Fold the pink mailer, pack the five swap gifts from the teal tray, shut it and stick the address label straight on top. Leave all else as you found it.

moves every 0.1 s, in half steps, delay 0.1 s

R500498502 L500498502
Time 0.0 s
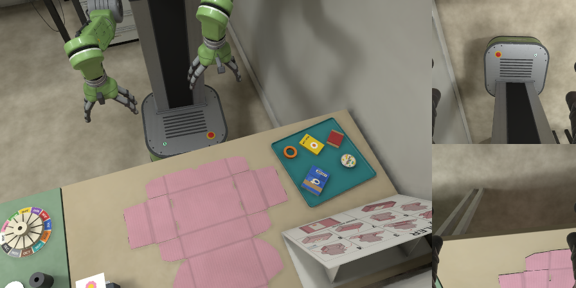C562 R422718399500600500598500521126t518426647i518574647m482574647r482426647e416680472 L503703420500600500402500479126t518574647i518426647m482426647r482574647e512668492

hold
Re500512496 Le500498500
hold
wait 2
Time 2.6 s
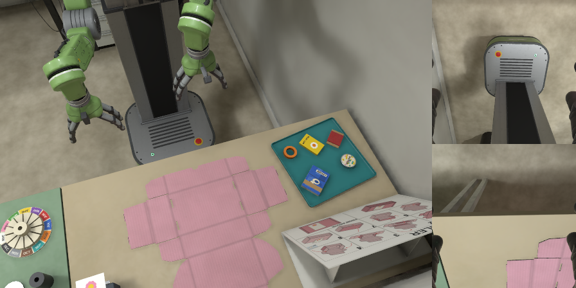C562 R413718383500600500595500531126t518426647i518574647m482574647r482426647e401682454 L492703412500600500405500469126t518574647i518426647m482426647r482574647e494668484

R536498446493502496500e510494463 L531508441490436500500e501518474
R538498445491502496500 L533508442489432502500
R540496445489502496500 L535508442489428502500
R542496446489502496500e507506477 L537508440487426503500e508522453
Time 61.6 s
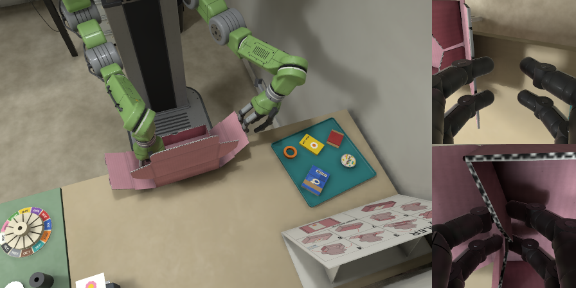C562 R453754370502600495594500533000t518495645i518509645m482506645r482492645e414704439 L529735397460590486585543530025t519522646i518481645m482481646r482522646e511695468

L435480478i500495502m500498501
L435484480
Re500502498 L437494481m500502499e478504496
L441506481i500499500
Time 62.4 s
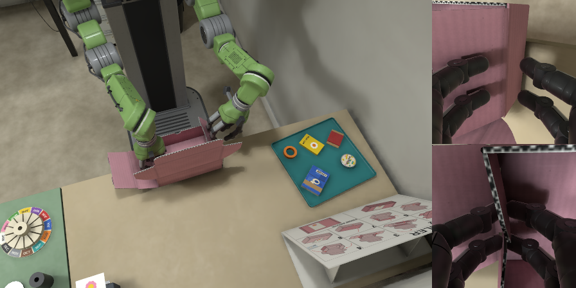C562 R453754370502600495594500533000t518495645i518509645m482506645r482492645e414704439 L506736388460591487586542530027t519522646i518479647m482478646r482522646e504699466

L494538501507498475500
L496532501511500468500
L494530501512500464500i500502500
L494534501514500464500m500501501
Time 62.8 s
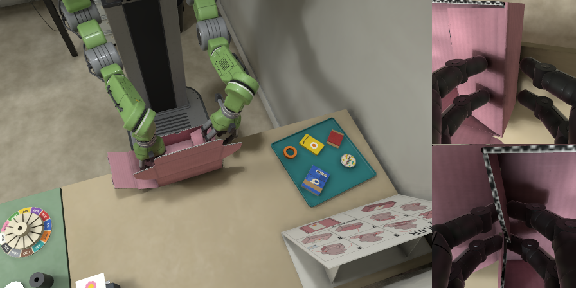C562 R453754370502600495594500533000t518495645i518509645m482506645r482492645e414704439 L504744388475596491591527532029t519522646i518476647m482477646r482522646e500701466

L498544502513500468500
L500544502508500473500i500502500
L500530502504500482500m500503500
L502510502i500503499
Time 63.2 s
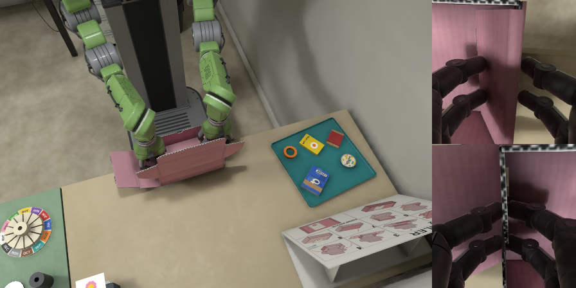C562 R453754370502600495594500533000t518495645i518509645m482506645r482492645e414704439 L503753388499600500594502533029t519522646i518477647m482476647r482522646e495702464

hold
hold
Li500502500m500502500
Rt500501500i500496499m500498500r500503500 Lt500498500i500501500r500498500
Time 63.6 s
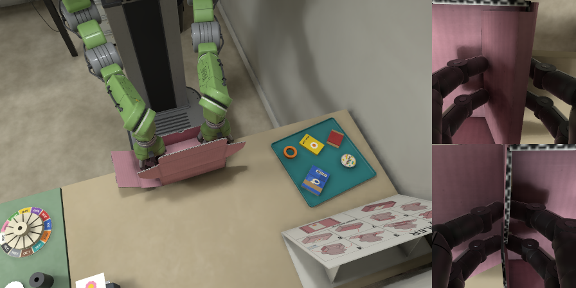C562 R453754370502600495594500533000t519495645i518509645m482506645r482492645e414704439 L504753388500600500594500533028t519522646i518478646m482478647r482522646e495702464

Rt500501500i500499500m500499500r500501500 L502500502t500496500i500499500r500495500
Rt500499500i500501500m500501500r500499500 L504500503m500501499
L505500503t500501500r500495500
R500496502t500499499i500501499m500501499r500499499 L505500503t500492497i500515495m500516494r500488495
R498470500502500500500t500498500i500502500m500502500r500498500 Lt500483493i500528489m500529488r500476489
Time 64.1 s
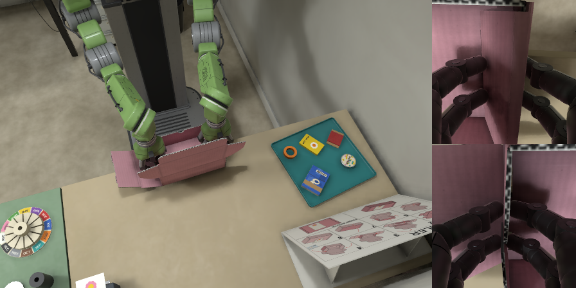C562 R453754370502600495594500533001t519493645i518510646m482508645r482491645e414704439 L504753388500600500594500533027t519520646i518476647m482477647r482519647e495702464

R498442500504500501500t500493500i500506500m500506500r500494500 L504498503t500475488i500537481m500538480r500466480
R496426499506500501500t500487501i500511501m500512501r500488501 L504498503i500532484m500534483r500467482
R490426498506500501500t500488501i500509501r500490501 L504498503t500480490i500527486m500529485
R471430492507500497500m500508501r500493501 Lt500483492i500522489m500525488r500473486
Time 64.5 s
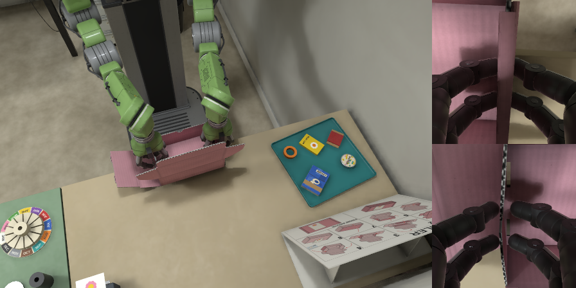C562 R453742370501600498594499533018t519484646i518518646m482516646r482483645e415697436 L506753388500600500594500533003t519510643i518491642m482490642r482510642e496702464

R448436483506500491500r500497501 Li500523489
R427444477507500487500i500501500 L498504502
R412456471508500483500t500499500i500501500 L498510502i500524488m500526486
R404480470508500481500 L500512502
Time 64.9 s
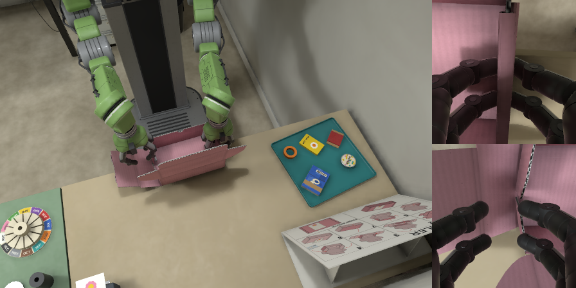C562 R441729366509600503594491533027t519479646i518521646m482521646r482478647e409689433 L506754388500600500594500533003t519510644i518491643m482490643r482509644e496703464

R405506468506500481500 L500514502502500500500
R410530469506500481500
R418546471508500481500 L499514504
R434560476508500479500
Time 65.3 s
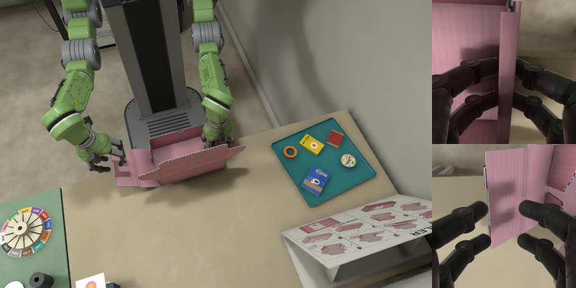C562 R423730360522597507592477532028t519478646i518522646m482521646r482478647e402690429 L506754388500600500594500533003t519510644i518491643m482490643r482509644e496703464

R450566484506500479500
R473544492503500486500
R492514498
hold
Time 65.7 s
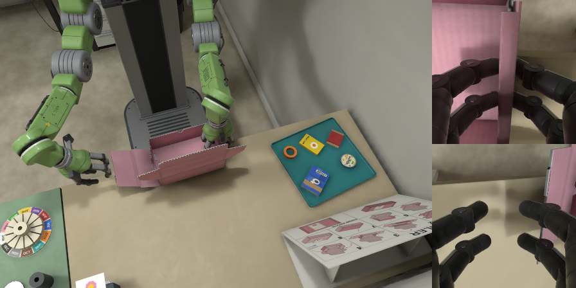C562 R413742356535593513587462531028t519478646i518522646m482521646r482478647e395694424 L506754388500600500594500533003t519510644i518491643m482491643r482510644e496703464

Lt500482490i500523488r500473484
hold
hold
R502500500
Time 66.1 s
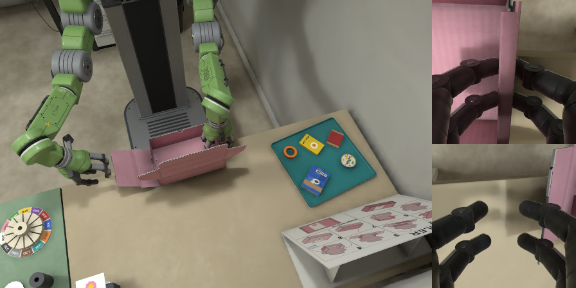C562 R413742356535593512587463531028t519478646i518522646m482521646r482478647e395695424 L506754388500600500594500533003t519510643i518491643m482491643r482509643e496703464

hold
R502500500
R502500500
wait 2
R531506510501500494500 L499510504
R557510520504500491500 L499506504
R563492521504500493500 L499504504
